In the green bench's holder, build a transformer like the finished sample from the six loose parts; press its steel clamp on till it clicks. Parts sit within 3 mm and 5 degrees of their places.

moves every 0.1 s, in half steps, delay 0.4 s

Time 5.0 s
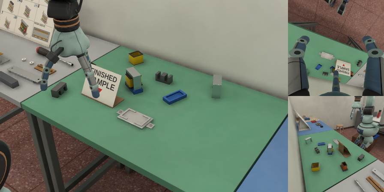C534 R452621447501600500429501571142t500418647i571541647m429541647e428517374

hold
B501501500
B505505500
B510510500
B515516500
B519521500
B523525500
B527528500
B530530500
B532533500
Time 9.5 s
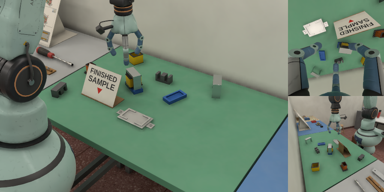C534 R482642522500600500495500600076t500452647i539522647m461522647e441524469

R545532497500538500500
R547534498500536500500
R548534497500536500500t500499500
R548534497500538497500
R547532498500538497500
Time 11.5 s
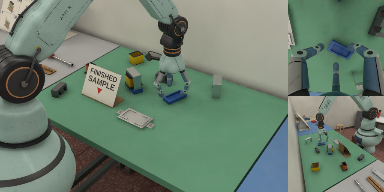C534 R520677519500600500582500557070t500457647i537521647m463521647e473550484

R500506500
hold
hold
Rt500506500i495497500m505497500
Rt500512500i489494500m511494500
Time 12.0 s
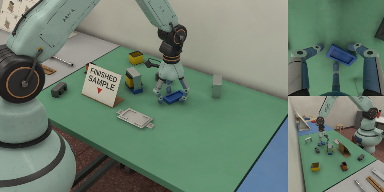C534 R519684520500600500582500557070t500457647i537521647m463521647e475554486

Rt500512500i489494500m511494500
Rt500512500i490494500m510494500
Rt500504498i495497498m505497498
Rt500507497i490494496m510494496
Rt500511495i485492493m515492493
hold
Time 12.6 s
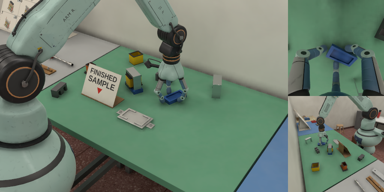C534 R519685520500600500582500557050t500467647i529517647m471517647e475554486

R499496499t500510497
R491484489500498500500
R483472480500496500500
R480474478500484500500t500509497
R478482476500472500500
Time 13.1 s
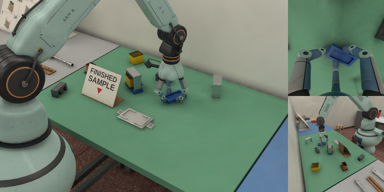C534 R519684520500600500582500557041t500472645i525514646m474514646e475554486

R480490478500464497500
R484494482500464497500
R484496485500464500500
R486496486500462500500
R486498483500462497500
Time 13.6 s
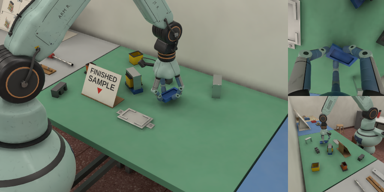C534 R514679514501600501573499569041t500473646i525514646m474514646e472548483

R486498483500462497500
R486496483500462497500
R486496483499462499500
R486498483499464499500i485494495m515494495
R484498485500464497500
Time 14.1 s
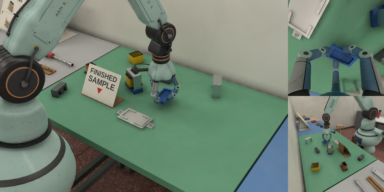C534 R510678510503600501544498590041t500473646i525514646m474514646e469544481

R484498485500464497500
R486496483499462499500
R486496483499462499500
R486498483500462497500
R486498483500464497500
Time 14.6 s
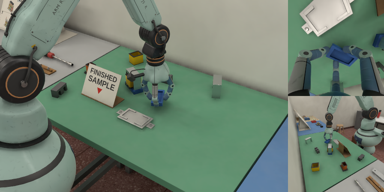C534 R506677506504600502510498599041t500473645i525515646m475515646e467541478

R486498483497464497500
R486498483497462497500
R486498483500462497500
R484498482500464497500
R486498483497464497500
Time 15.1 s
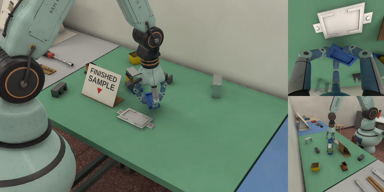C534 R502677501506600503474499597041t500473645i525515646m475515646e464538476

R484498485497462497500
R484498485497462497500
R483500480497462497500
R480502478499464499500
R478506476500476497500
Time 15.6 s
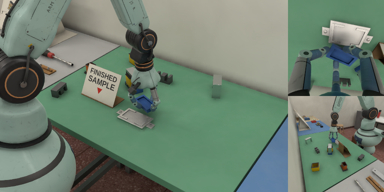C534 R498676497507600503442502582041t500473645i525515646m475515646e462536474

R477512475499488499500t500508497i484494494m516494494
R486510483
hold
R500500500500500500500
R500500500
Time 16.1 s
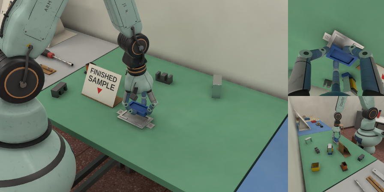C534 R493677491509600504421504561041t500473645i525515646m475515646e460534472

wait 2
R500508497501498501500
R499514496500498503500
R499514496500498503500
R500512500
R499508501
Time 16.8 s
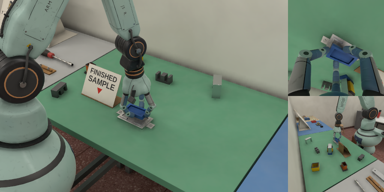C534 R492678489508600504421504561041t500473645i525515646m475515646e461534472

R496502501501500501500
R497502500504500504500
R500504500504500507500
R501502499
R500502497500500503500
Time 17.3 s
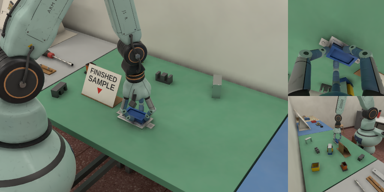C534 R491682489507600505420503560041t500473645i525515646m475515646e464536473

R500502500493500507500
R501504504487500510500
R503504503490500507500
hold
R500502500
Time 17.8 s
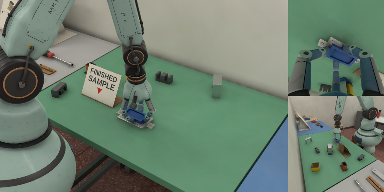C534 R491682489502600506420498560041t500473645i525515646m475515646e465537473

hold
Rt500506499i483494494m517494494
hold
R500502500500500500500t500505499i487495496m513495496
Rt500502500i496498499m504498499
Rt500499500i501500500m499500500
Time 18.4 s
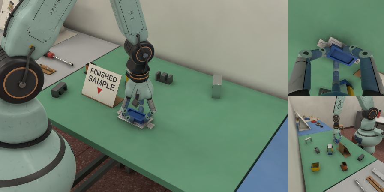C534 R491683489498600500420498560041t500474645i525515646m475515646e466538474

Rt500496500i503501500m497501500
Rt500495500i504502500m496502500
Rt500491501i506503500m494503500
Ri504502500m496502500
hold
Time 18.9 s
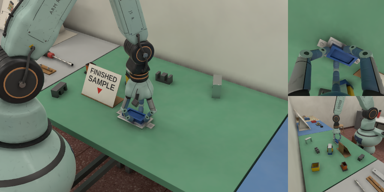C534 R491683489498600500420499560043t500473646i526516647m473516647e466538474

hold
Rt500499500
R501494501
R503476506
R506456517
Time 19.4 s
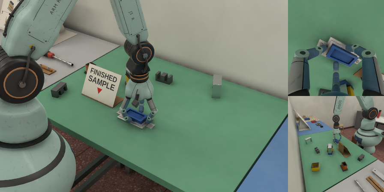C534 R491683489498600500420498560058t500463646i532519647m468519647e466539474

R515450542
R528456569500498500500
R537470586500496500500
R538482596500496500500
R537490594500496500500
R538490596
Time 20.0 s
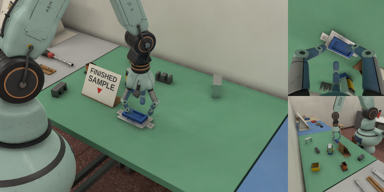C534 R493675494498600500420499560059t500463646i532519647m468519647e461534473

R540490597501498499500
R538492593501496499500
R538492596501496499500
R537492594501496499500
R537502591
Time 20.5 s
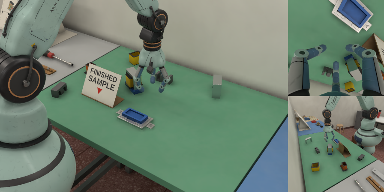C534 R503669518499600499418499557059t500463646i532519647m468519647e462540482

R534512583501498499500
R523526559
R512534531
R506524511
R501508501
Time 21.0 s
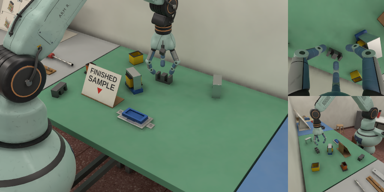C534 R514668544500600499416500555059t500463646i532519647m468519647e467553493

hold
hold
R500518497
R500534494500498500500
R500538494
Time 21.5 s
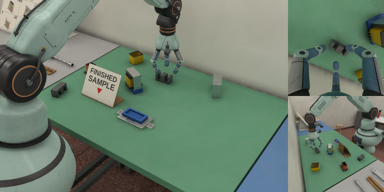C534 R518673553500600500416500554059t500463646i532519647m468519647e470562499

R500532497
R500520500
hold
hold
hold
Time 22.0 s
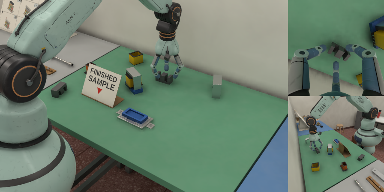C534 R518679552500600500416500554059t500463646i532519647m468519647e471564500

Rt500507500i496498501m504498501
hold
Ri496497501m504498501
Ri496497501m504497501
Ri496497501m504497501
Ri496498501m504497501
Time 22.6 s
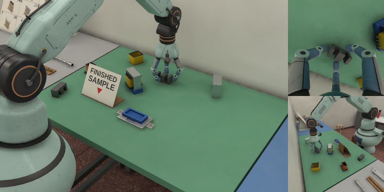C534 R518682552500600500416500554054t500466647i531518647m469518647e472566500

Ri495497500m505497500
Ri494497500m506497500
Ri494497499m506497499
Ri493496499m507496499
Ri493496499m507496499
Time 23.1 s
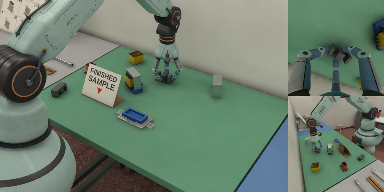C534 R518682552500600500416500554043t500470646i525514649m475514649e472566500

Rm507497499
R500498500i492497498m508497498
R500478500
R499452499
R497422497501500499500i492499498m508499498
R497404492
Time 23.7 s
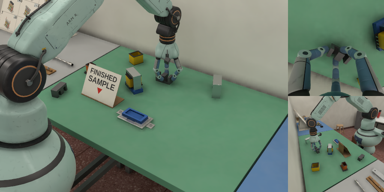C534 R517681552500600500416500554034t500470646i519510649m480510649e472566500

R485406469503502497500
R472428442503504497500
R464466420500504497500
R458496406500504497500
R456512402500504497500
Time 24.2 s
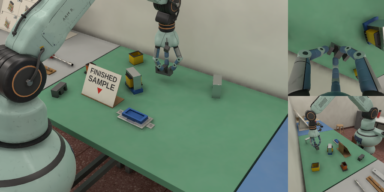C534 R517666551501600501416501554033t500470646i519509649m481510649e468556496

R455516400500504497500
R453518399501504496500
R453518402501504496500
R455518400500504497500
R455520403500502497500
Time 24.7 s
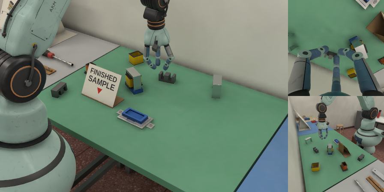C534 R507658530505600503418502557024t500470647i512508647m488509647e458538482

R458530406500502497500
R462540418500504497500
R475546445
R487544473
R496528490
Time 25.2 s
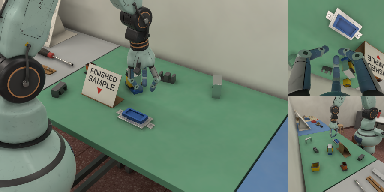C534 R494663503509600505419504559024t500470647i512508647m488509647e452528470

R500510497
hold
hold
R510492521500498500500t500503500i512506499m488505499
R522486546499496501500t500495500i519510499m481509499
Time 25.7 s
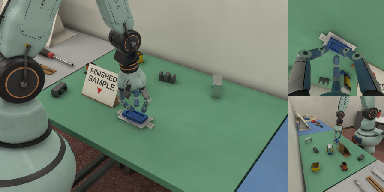C534 R489674490510599505421505561024t500470647i512508647m488509647e456530470

R535488570497494503500t500494500
R544494590497490503500
R549498598499488504500
R549500598497488506500
R548502600497490506500
